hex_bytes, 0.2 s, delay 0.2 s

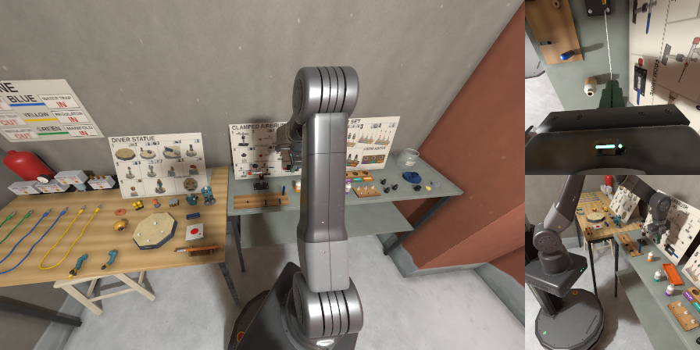R 152 573 671, -2 98 17, -10 -17 98, 0. Base. Head 36 42. Camera 681, 0 67 74, 100 0 0

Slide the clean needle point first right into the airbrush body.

87A805800800800800FFC800800800800800
